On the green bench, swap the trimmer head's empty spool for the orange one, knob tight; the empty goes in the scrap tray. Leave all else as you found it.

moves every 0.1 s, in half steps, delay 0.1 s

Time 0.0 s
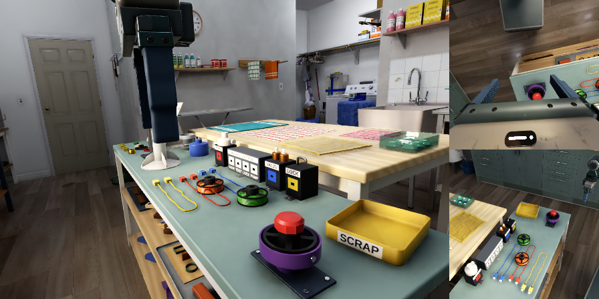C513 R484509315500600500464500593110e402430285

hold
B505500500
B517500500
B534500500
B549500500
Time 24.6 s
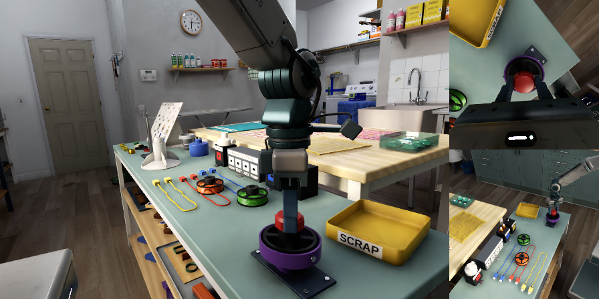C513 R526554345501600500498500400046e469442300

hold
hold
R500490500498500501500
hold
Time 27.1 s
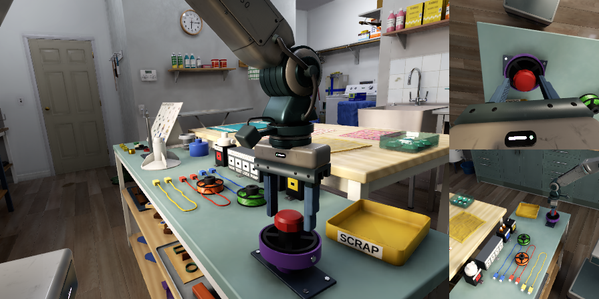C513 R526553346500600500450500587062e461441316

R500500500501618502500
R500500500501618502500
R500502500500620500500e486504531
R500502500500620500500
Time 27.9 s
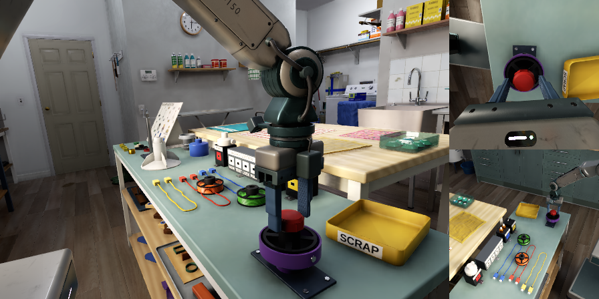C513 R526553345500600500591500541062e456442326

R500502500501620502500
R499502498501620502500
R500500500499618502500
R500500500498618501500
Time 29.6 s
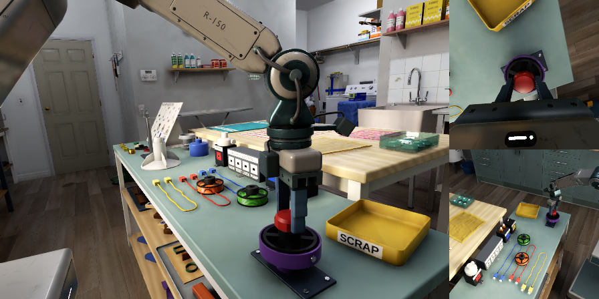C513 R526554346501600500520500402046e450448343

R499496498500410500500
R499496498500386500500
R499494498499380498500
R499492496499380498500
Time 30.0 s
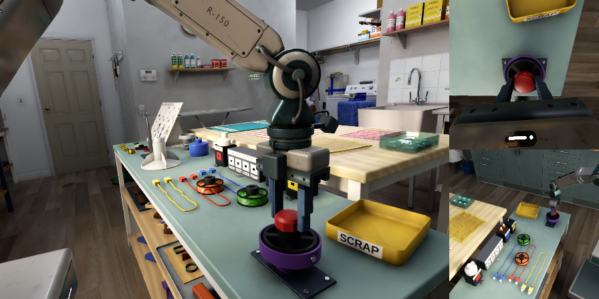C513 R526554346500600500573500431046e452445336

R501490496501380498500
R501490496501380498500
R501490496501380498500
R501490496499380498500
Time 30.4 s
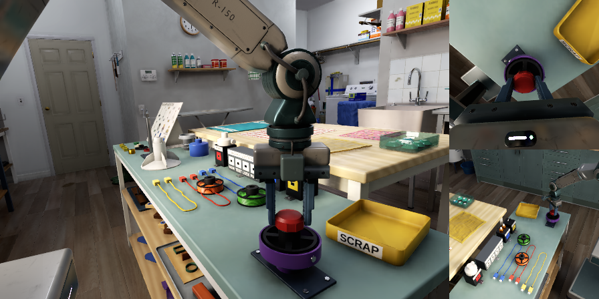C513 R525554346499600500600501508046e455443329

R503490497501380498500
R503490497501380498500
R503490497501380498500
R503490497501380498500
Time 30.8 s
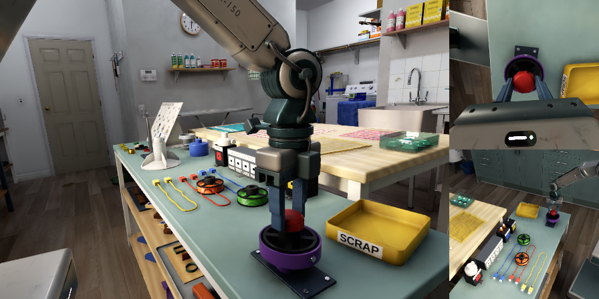C513 R525554346499600500561501579046e458442324

R503490497501380498500
R504490499501380498500
R504490499503380497500
R504490499504380499500
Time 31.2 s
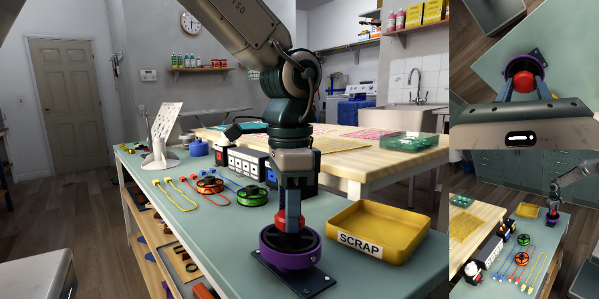C513 R525554345499600499482501598046e460441319

R504490501504380499500
R504490501504380499500
R504490501504380499500
R504492501502378499500
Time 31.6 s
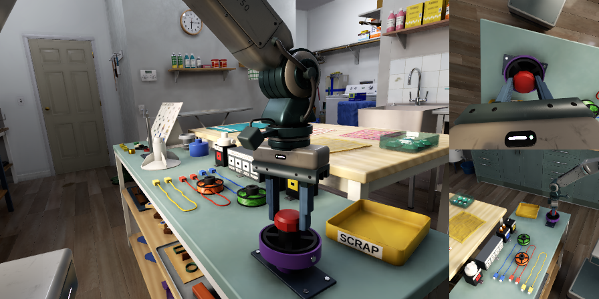C513 R525554345500600498415500552046e462441314

R502492501502378499500
R502492501502380501500
R502492501502380501500
R502492501502380501500
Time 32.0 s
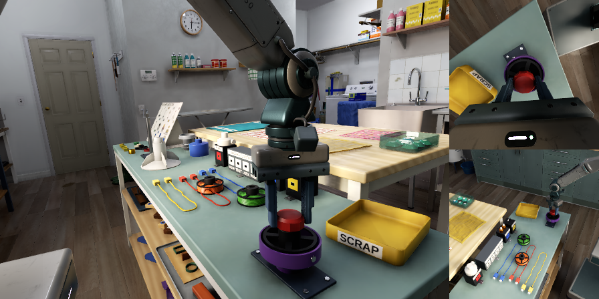C513 R526554345500600499404500471046e464441309

R501492502501382502500
R501492502501382502500
R501492502501380502500e509502479
R500492500498380501500
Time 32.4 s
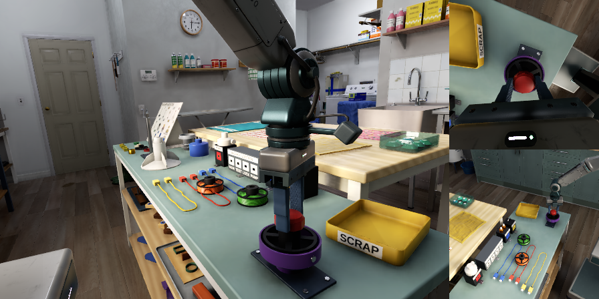C513 R526554345501600500457500410046e467441304

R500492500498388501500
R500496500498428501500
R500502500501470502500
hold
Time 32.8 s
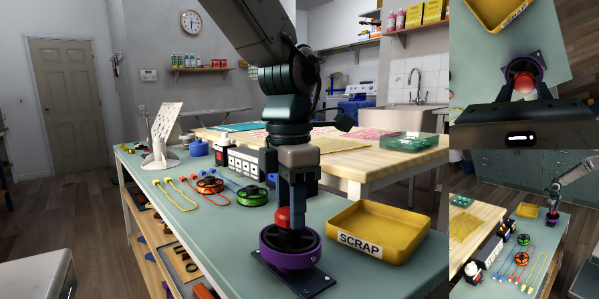C513 R526553346501600500519500402046e468442301

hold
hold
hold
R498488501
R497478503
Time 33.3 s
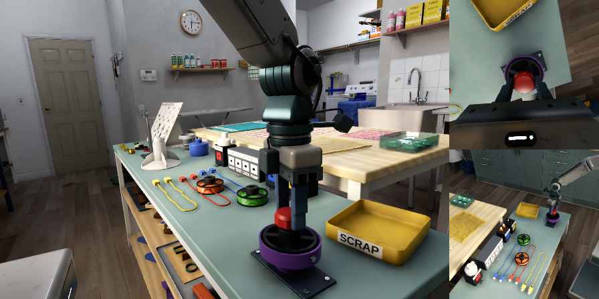C513 R526553346500600500520500402046e468442301

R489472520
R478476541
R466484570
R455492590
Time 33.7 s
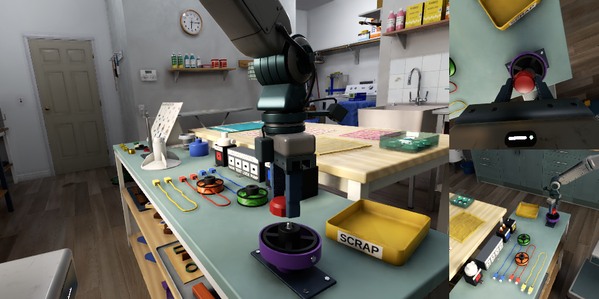C513 R523548351500600500520500402046e465441303

R448500602500500500490
R449506600500500500490
R458526580500500500490
R471550558
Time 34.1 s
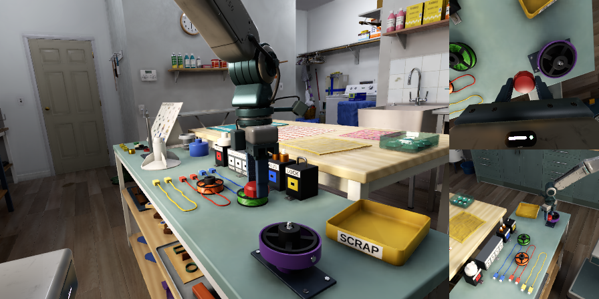C513 R513548371500600500520500402046e466443313

R484578532
R493592512
R498588501
R502574499
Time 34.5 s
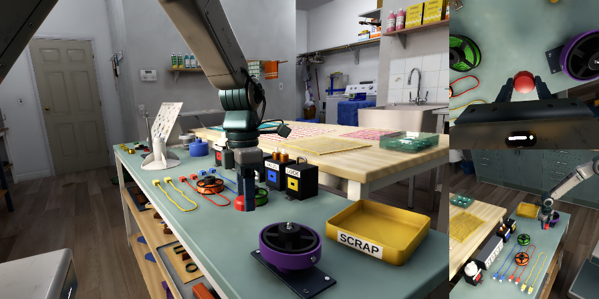C513 R509564377500600499520499402046e474450320

R500554500
R500536500
R500516500
hold
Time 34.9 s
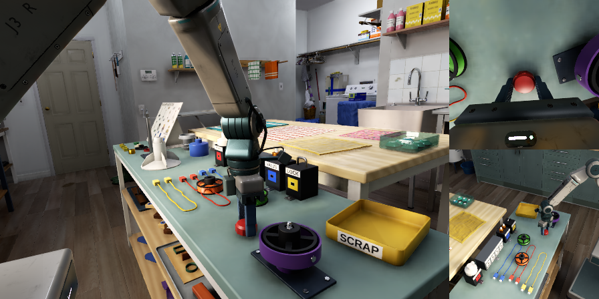C513 R510574377500600500520500402046e477453322

R500504500501500502500
hold
hold
R500504500500500500516
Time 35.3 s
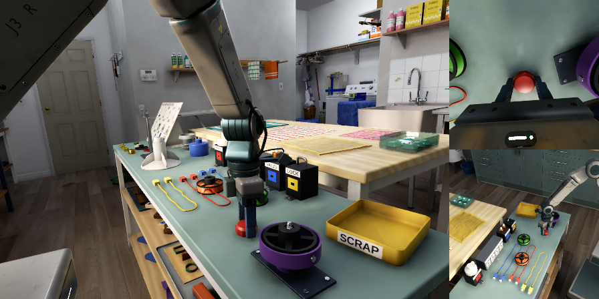C513 R510575377500600500520500402046e477453322

hold
hold
hold
R499494498
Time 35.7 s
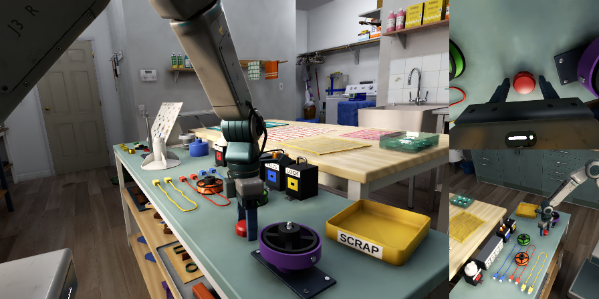C513 R509575377500600500520500402062e477453322

R499476498
R500452500
R500426500
R501412498
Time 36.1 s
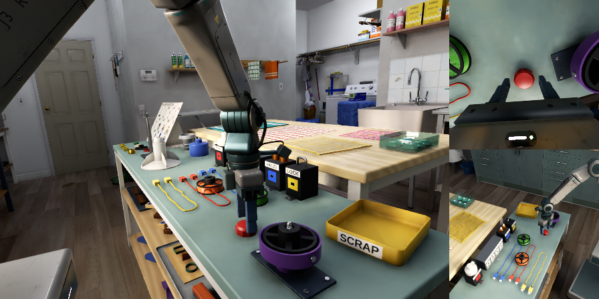C513 R510566377500600500520500402062e474450319

R507414488498494501500
R513430473498490501500
R527456449500484500500
R536478428500480500500
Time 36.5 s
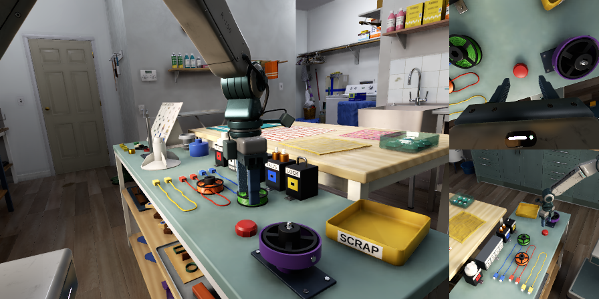C513 R512552372500600500526500403062e468444312

R544494413500480500500e496490457
R545500410500480500500
R543504415498480501500
R539510425498480501500
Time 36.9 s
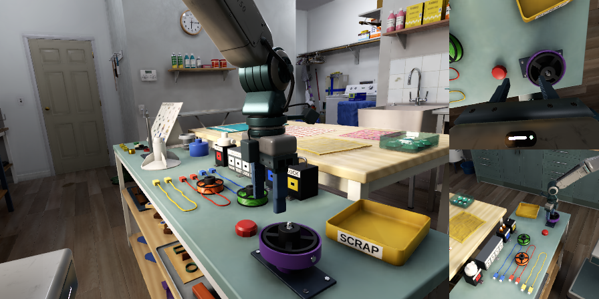C513 R521551354500600500540500408062e468442303

R529524446500484500500
R517534464500488500500
R508534483
R503526495500498500500
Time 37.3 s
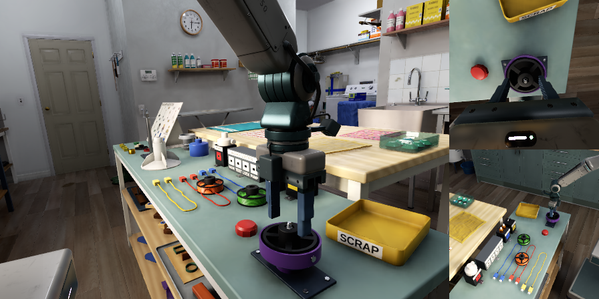C513 R526557346500600500548500412062e472444299

R500514500
hold
hold
R500500500
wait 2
R500500500500500500460
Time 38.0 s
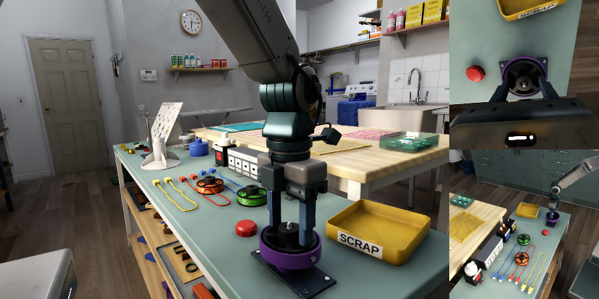C513 R526559346500600500548500412062e473445299

R500500500500500500460
R500500500500500500460
R500500500500500500468
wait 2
R500494500
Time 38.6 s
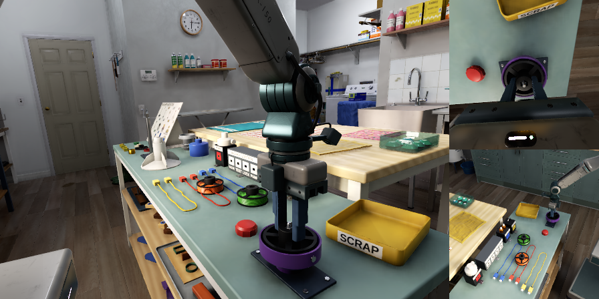C513 R526559346500600500548500412032e473445299

R500486500
R500472500
R499458498
R499446498
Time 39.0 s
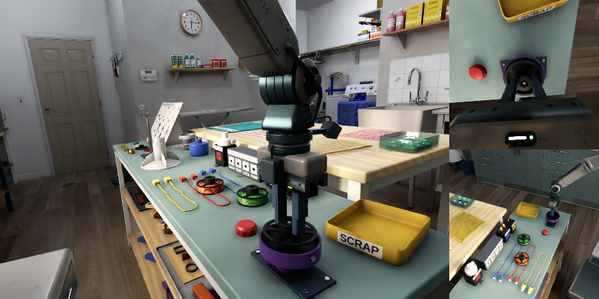C513 R526554345500600500548500412032e470443299

R500438500
R512440505
R533450514
R561468524
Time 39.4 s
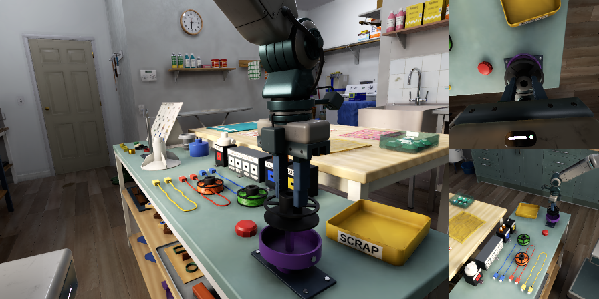C513 R528542346500600500548500412032e467441298

R585484536
R601494540
R606498543
R605500541
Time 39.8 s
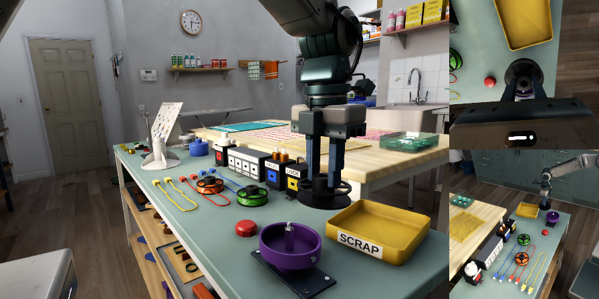C513 R547540354499600500548500412032e481451302

R604502544
R596514539
R581532531
R558548521
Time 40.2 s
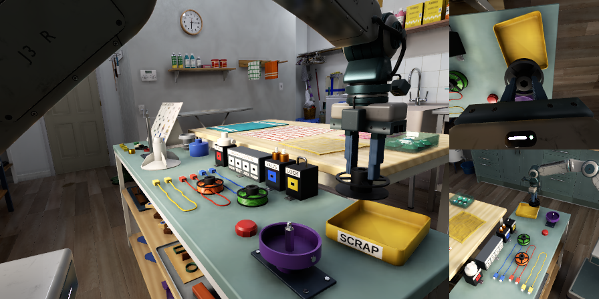C513 R566543362499600499548500412032e495468311

R530558512
R512556505
R504544501
R500528500
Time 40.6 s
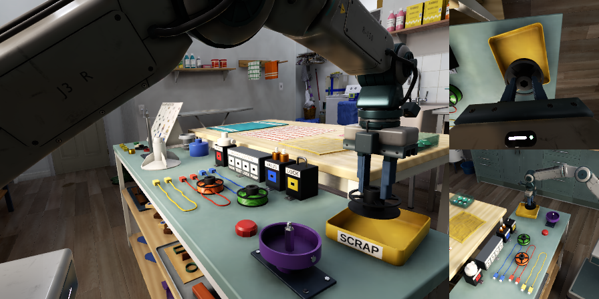C513 R570554363500600499548500412032e500475314

R498512501
hold
hold
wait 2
R500518500
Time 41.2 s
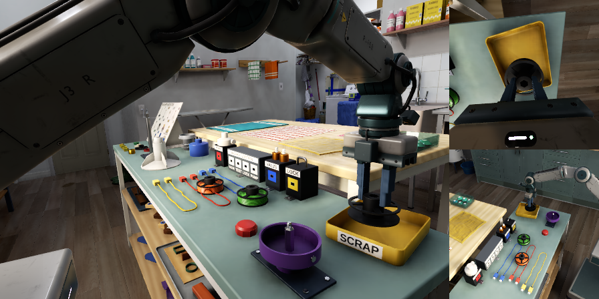C513 R570556363500600500548500412032e500475314

R500536500
R500548500
R500544500
R500534500
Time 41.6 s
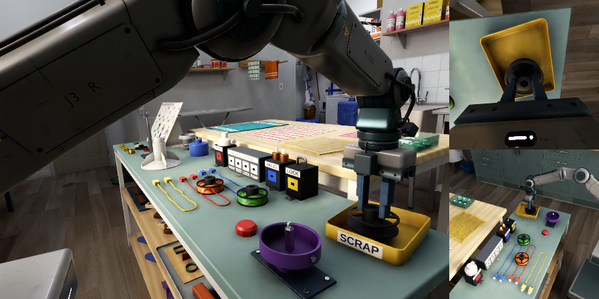C513 R570564363500600500548500412032e501478314

R500524500
R500512500
hold
hold
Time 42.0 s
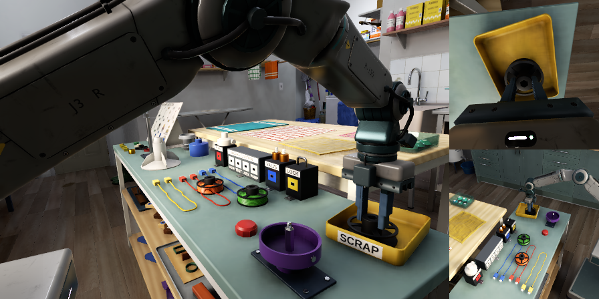C513 R570567363500600500548500412032e502480314

hold
hold
R500502500
hold
R500504500
hold
hold
R500504500500500500526
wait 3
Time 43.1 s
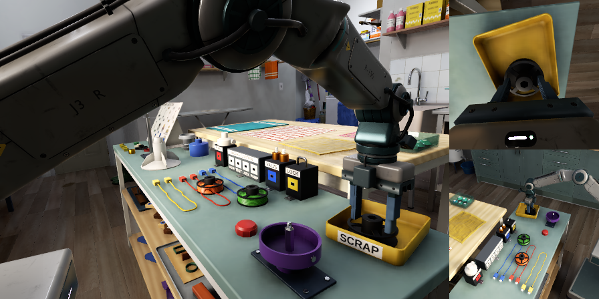C513 R570568363500600500548500412058e502480314

R499484498
R500458500
R490438507
R475434522
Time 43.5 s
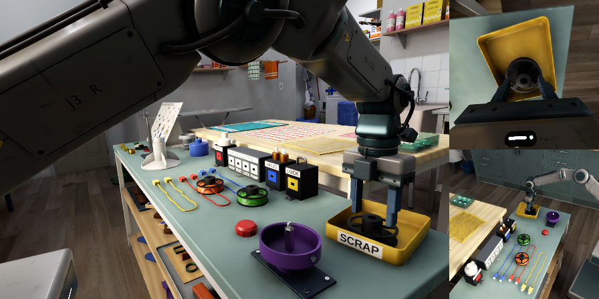C513 R570561364500600500548500412058e501477314

R451450541
R429474557
R414494570
R409498575
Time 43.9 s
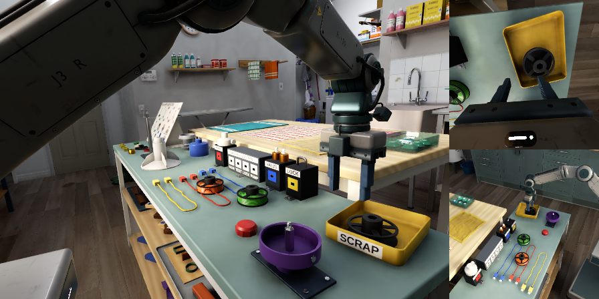C513 R557554374500600500548500412058e494469317

R409500575
R408500574
R408500574
R408498574
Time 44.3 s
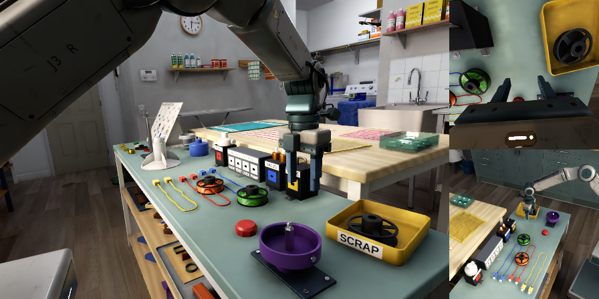C513 R538554390500600500548500412058e487463324

R409500575
R411500575
R411500575
R410500573
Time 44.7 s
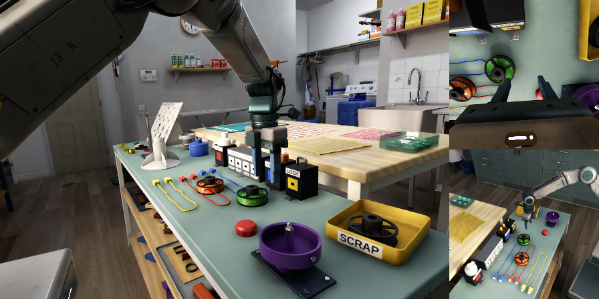C513 R520554405500600500548500412058e481462333

R408500574
R408500574
R411500575
R411500575
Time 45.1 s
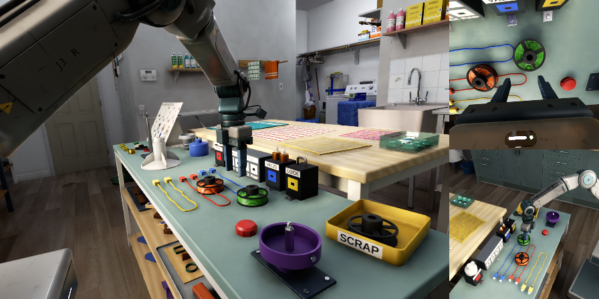C513 R501554421500600499548499412058e474463342

R413500574
R416500569
R426506562
R439514550
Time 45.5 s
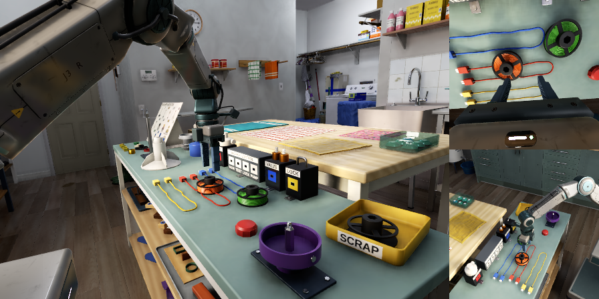C513 R484554435500600499548499412058e467466353

R460524534
R478528519
R491522507
hold
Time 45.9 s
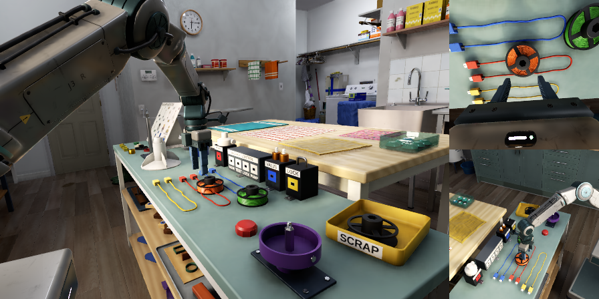C513 R478559440500600499548499412058e465470358

hold
hold
R500500500
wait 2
R519502509502520499500
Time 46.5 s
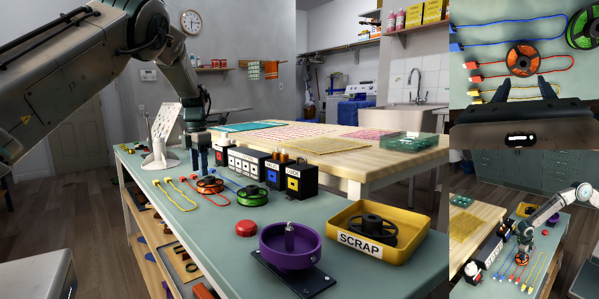C513 R478560440500600499548500412058e465470358

R536502517502542499500
R538504518500554500500
R529504515500552500500
R515500508500534500500
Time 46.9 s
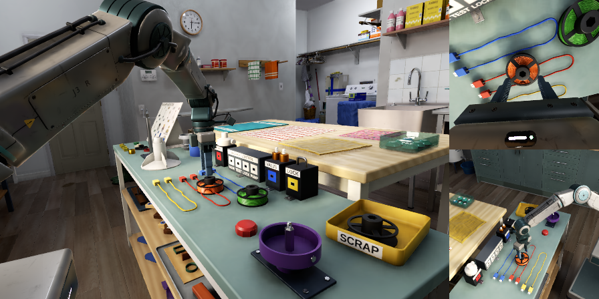C513 R485560443500600500517500402058e466474361

R507500502
hold
R500500500500500500500
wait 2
R500518500
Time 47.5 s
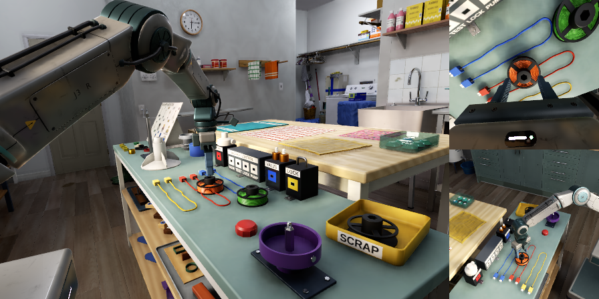C513 R485560444500600500511500401058e465475361

R500536500
R500542500
R498530501
R498516499
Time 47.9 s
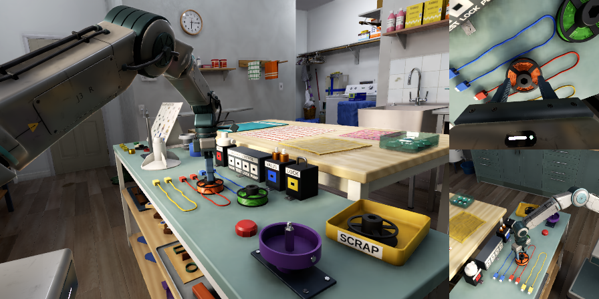C513 R485567444500600500511500401058e466477363

hold
hold
hold
hold
R500498500500500500460
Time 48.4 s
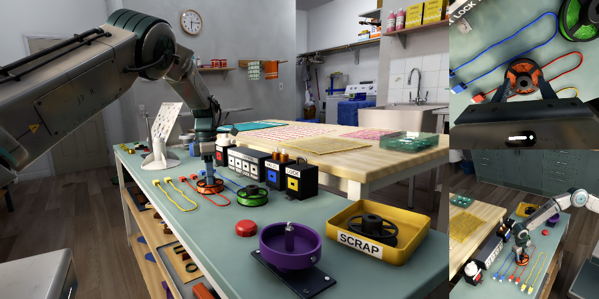C513 R485568443500600500511500401058e466477363

R500498500500500500460
R500500500500498500460
R500500500500498500490
R500496500500500500490
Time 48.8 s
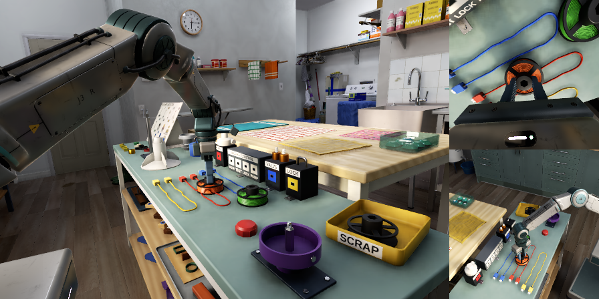C513 R485568444500600500512500401032e466478363

R500476500500500500490
R500450500
R499420498502498499500
R503402495500494500500
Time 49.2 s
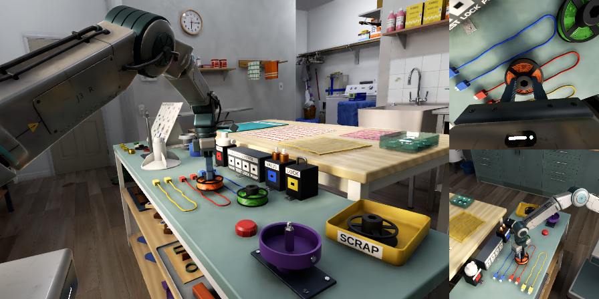C513 R485562444500600500512500401032e465474361

R509398479500492500500
R518414460500490500500
R528444430500488500500
R537470409500488500500
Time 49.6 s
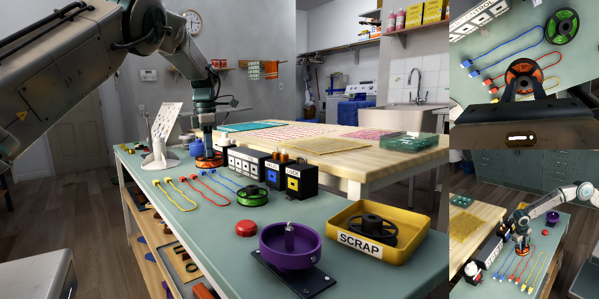C513 R487543438500600500518500402032e465464352

R541490395498488501500
R544498390498488501500
R544502390498488501500
R544500390500488500500
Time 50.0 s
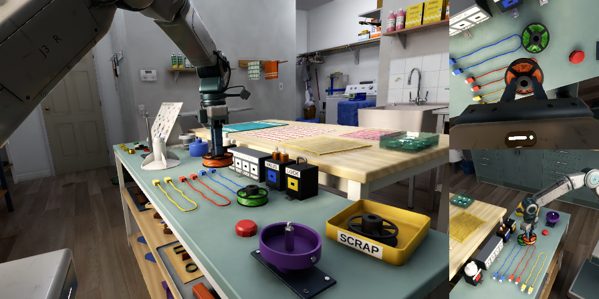C513 R496541417500600500527500404032e468453335

R544500392500488500500
R544500392500490500500
R544500392498490501500
R542498391498488501500
